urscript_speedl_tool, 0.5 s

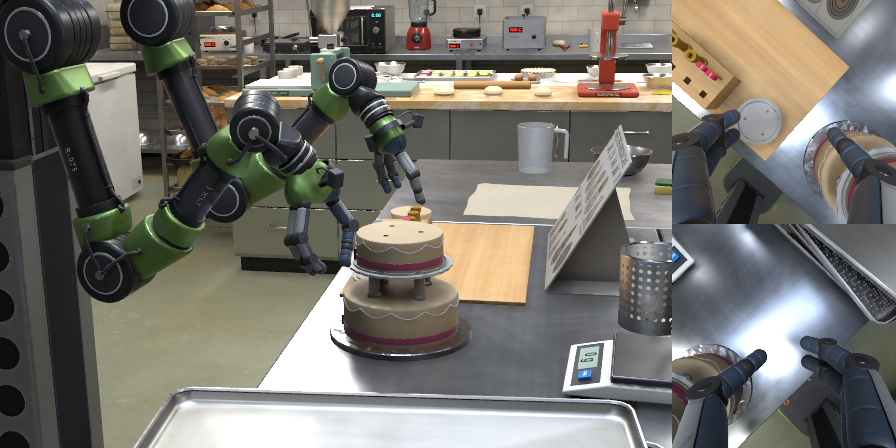R -20 447 1467, 21 94 -27, -79 0 -61, 36, tips 0 -27 145, 12 26 147, -12 26 146. L 122 447 1922, 30 94 15, 41 2 -91, 95, tips 0 57 146, 12 -55 147, -12 -56 147. Base. Camera 656, -1 26 97, 100 2 0

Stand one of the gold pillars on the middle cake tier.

speedl(in_tool([0.000, -0.001, 0.000, 0.00, 0.00, 0.00]), a=5) # right
rq_move(181) # right
set_thumb([0.000, 0.000, 0.000]) # right
set_index([0.000, 0.000, 0.000]) # right
set_middle([0.000, 0.000, 0.000]) # right
speedl(in_tool([0.097, -0.198, 0.093, 0.07, -0.01, -0.11]), a=5) # left
rq_move(147) # left
set_thumb([0.000, -0.034, 0.000]) # left
set_index([0.000, 0.039, 0.000]) # left
set_middle([0.000, 0.039, 0.000]) # left
set_base([0.000, 0.000, 0.000])
